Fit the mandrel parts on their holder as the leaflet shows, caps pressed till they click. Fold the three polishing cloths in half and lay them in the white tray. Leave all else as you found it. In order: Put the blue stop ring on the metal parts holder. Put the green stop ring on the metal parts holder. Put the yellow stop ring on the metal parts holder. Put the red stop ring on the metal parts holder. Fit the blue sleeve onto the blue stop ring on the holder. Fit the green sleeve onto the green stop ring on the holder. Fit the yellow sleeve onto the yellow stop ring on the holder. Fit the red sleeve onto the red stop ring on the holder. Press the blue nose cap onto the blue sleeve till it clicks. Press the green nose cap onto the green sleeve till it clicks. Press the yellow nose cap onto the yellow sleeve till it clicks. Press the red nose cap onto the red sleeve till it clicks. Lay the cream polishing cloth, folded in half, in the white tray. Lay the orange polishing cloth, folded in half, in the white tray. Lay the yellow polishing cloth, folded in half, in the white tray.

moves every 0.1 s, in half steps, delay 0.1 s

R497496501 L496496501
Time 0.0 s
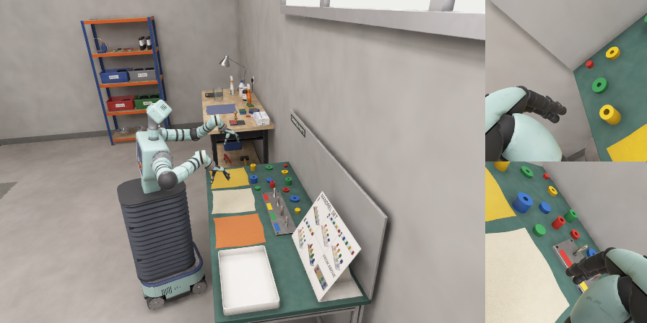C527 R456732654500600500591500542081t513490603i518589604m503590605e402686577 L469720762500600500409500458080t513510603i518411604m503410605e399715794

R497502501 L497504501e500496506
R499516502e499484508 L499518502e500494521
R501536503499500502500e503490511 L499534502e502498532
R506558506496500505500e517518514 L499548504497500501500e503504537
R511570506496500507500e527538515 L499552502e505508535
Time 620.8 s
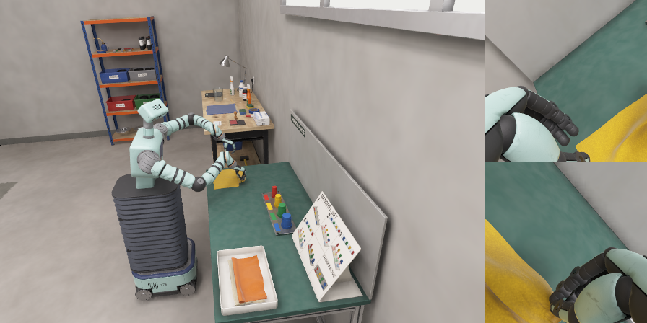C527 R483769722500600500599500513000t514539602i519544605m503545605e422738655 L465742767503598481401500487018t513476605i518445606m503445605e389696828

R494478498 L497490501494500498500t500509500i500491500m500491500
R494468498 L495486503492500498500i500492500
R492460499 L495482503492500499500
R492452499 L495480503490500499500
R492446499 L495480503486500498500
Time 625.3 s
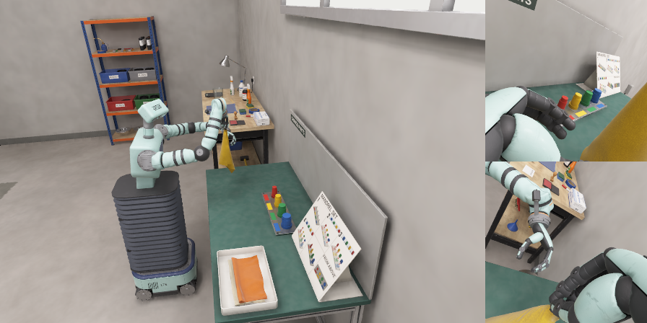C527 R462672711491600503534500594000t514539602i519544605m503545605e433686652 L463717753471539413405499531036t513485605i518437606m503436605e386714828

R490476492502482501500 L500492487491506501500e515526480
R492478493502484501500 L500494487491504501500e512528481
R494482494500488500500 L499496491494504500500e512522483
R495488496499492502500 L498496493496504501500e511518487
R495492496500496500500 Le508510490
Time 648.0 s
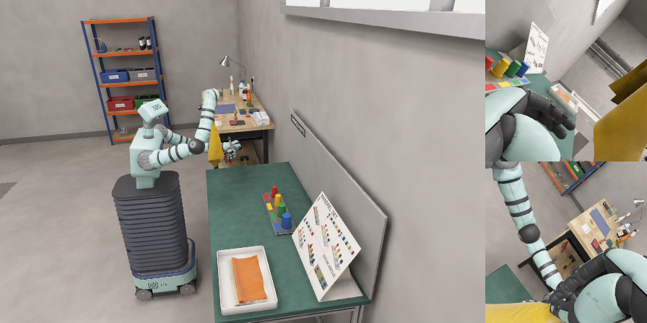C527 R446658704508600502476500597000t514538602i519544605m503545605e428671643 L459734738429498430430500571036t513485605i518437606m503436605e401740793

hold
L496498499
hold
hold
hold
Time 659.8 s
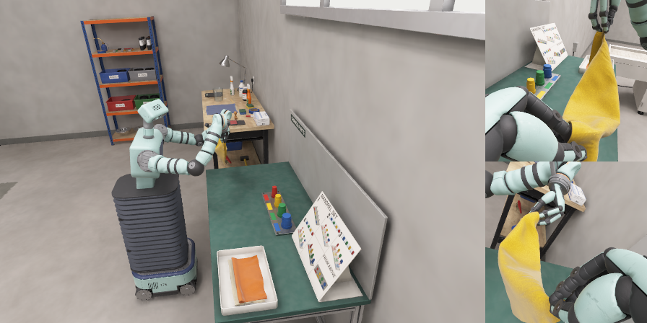C527 R461687690481598510541499591000t514538602i519544605m503546605e428694624 L452706753447565446428498569000t513469605i518458605m503458607e405728799

R506526496503512509500 L500466513518490483500
R505526497505512510500 L499466510516492482500
R505526497507510511500 L498468506516494482500
R507526498508510509500 L499466504518494483500
R504528499507510511500 L499464502518496483500e506460513
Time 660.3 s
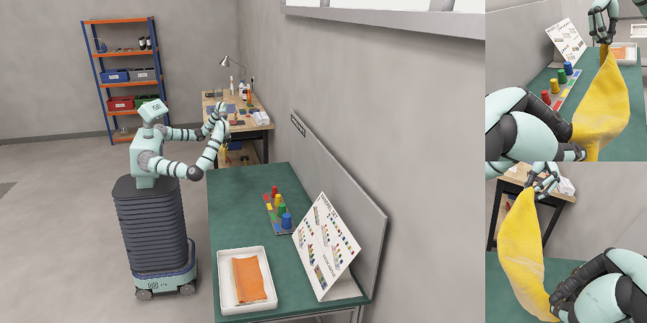C527 R463695689473595517551499586000t514538602i519544605m503546605e427701622 L453698756463581455423500564000t513469605i518458605m503458607e406720802

R504528501507508511500 L499464497520500483500
R503526503507508511500 L496466494520502483500
R501526503509510511500 L496466492520502483500
R502528501510510509500 L495466490520502483500
R504528501507510511500 L495466488518502483500e503460503
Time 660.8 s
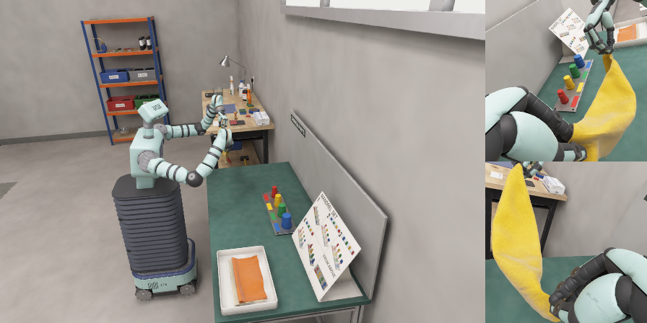C527 R464703690466590527559499581000t514538602i519544605m503546605e425709620 L453690755477593472423500564000t513468605i518458605m503458607e408709804

R503526503507510511500 L494466485518502483500e504458499
R502526507507510511500 L494468487520502483500
R500526506509510511500 L494470485520502483500
R499526508509508511500 L494472485520502483500
R499526508509506511500 L493472483518502483500
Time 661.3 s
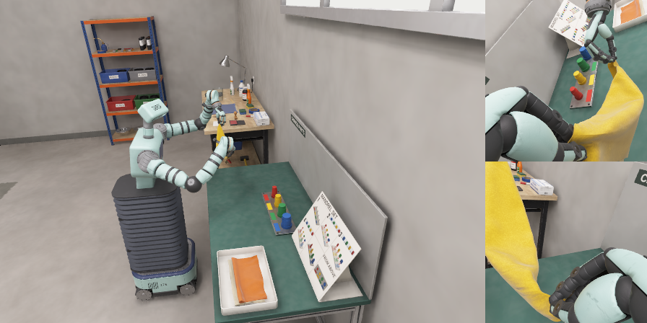C527 R465711692459583537566499575000t514538602i519544605m503546605e423717619 L453682752492599491424500565000t513468605i518458605m503458607e409698804

R499526510509504511500e496534513 L493474483518504483500e502468494
R498524514510502509500 L493476483518506483500
R497524516510502509500 L492476480516508482500
R497524516511502512500 L490478478516508482500
R497524516511504512500 L488480477516508484500
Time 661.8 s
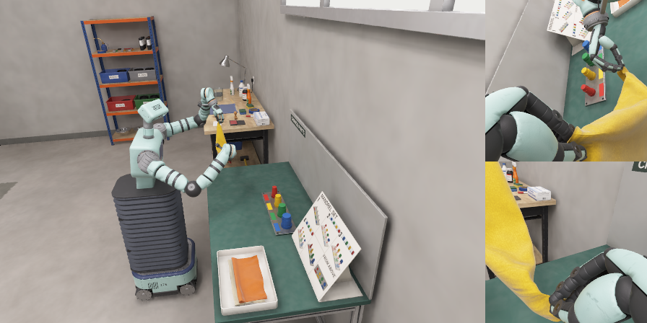C527 R465719696452575546569500573000t514538602i519544605m503546605e421725621 L452676747509599508428501570000t513468605i518458605m503458607e410689801

R495522515510504509500 L489482475516510484500
R495522515510502509500 L491484476518510483500e501480490
R495520515510502509500 L492486480516508484500e501482492
R496516513508502509500 L490488484513506487500e504492489
R496512511506502506500 L492492487509506490500e507500485
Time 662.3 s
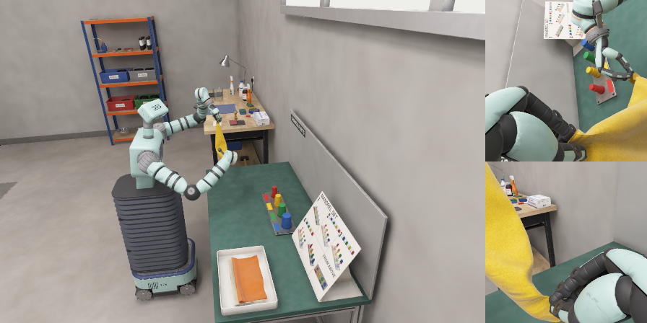C527 R465725700446565554570500571000t514538602i519544605m503546605e419733624 L451672742525594521434501575000t513468605i518458605m503458607e411684798

R498506508505502504500 L494492492506504494500
R497502503 L497494497503502497500
R497498501
L496496501
hold
hold
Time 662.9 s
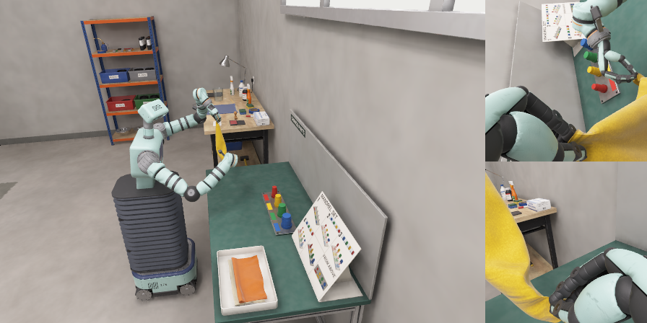C527 R465727701445562556571499570000t514538602i519544605m503546605e418736625 L450671740530592525436500577000t513468605i518458605m503458607e411683796

hold
hold
L497498501
hold
hold
hold
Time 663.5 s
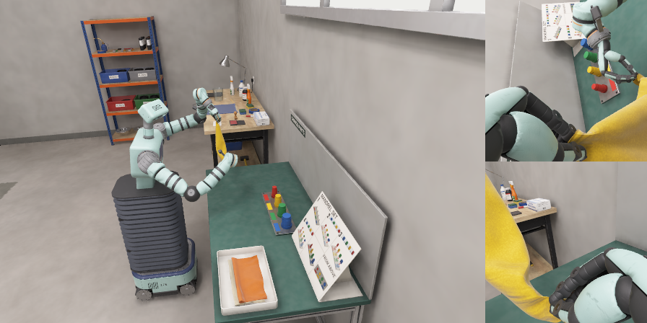C527 R465727701445562556571499570000t514538602i519544605m503546605e418736625 L451671740529592524436500577000t513468605i518458605m503458607e412683796

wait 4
Rt500506498i498495498m501497499
Rt499493501i500506500m500507500
Rt499479502i501517501m500517500
Rt499476502i501520500m500516500
Ri499516500m500515500
Rt500490500
Ri499503500m500504500
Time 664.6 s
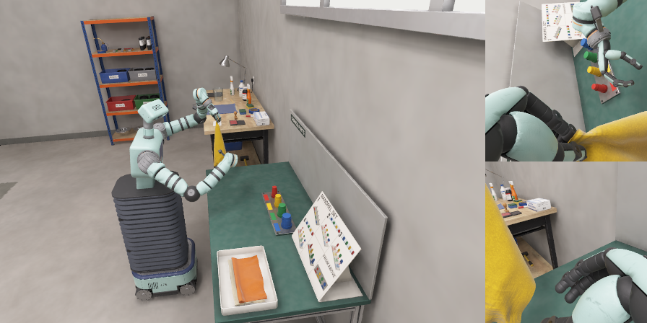C527 R465727701445562556571499570033t513517605i519562605m503562605e418736625 L451671740529592524436500577000t513468605i518458605m503458607e412683796

hold
hold
hold
hold
hold
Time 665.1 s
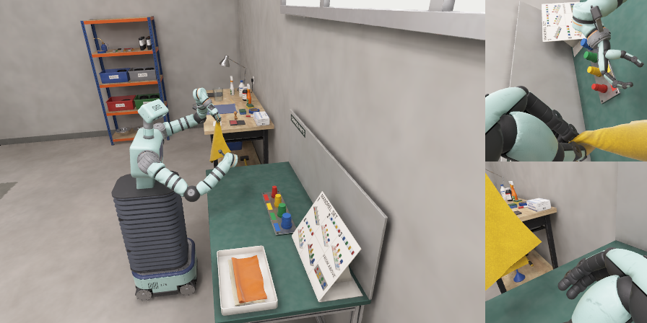C527 R465727701445562556571499570040t513513604i518565605m503566605e418736625 L451671740529592524436500577000t513468605i518458605m503458607e412683796

hold
hold
hold
hold
hold
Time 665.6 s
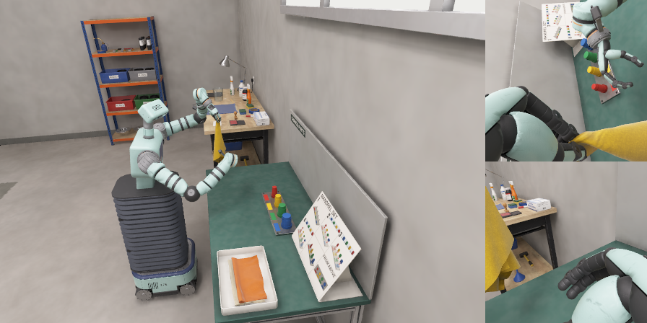C527 R465727701445562556571499570040t513513604i518565605m503566605e418736625 L451671740529592524436500577000t513468605i518458605m503458607e412683796

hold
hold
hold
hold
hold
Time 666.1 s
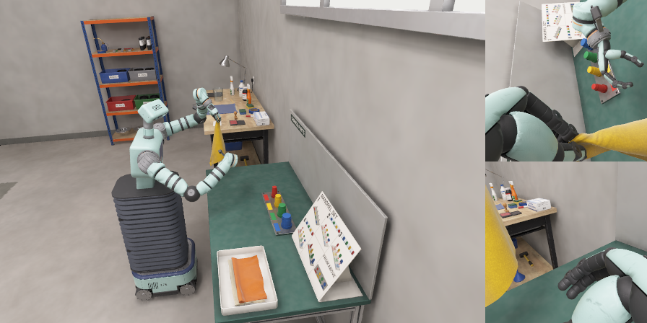C527 R465727701445562556571499570040t513513604i518565605m503566605e418736625 L451671740529592524436500577000t513468605i518458605m503458607e412683796

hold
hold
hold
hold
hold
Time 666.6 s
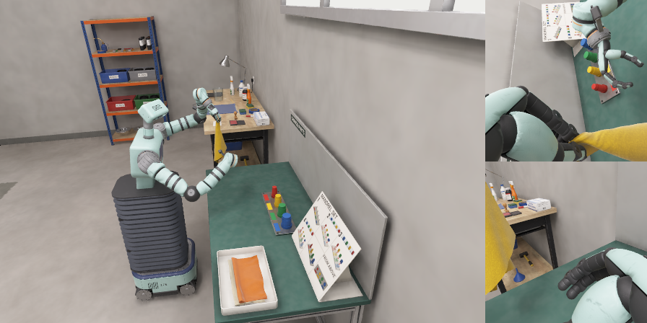C527 R465727701445562556571499570040t513513604i518565605m503566605e418736625 L451671740529592524436500577000t513468605i518458605m503458607e412683796

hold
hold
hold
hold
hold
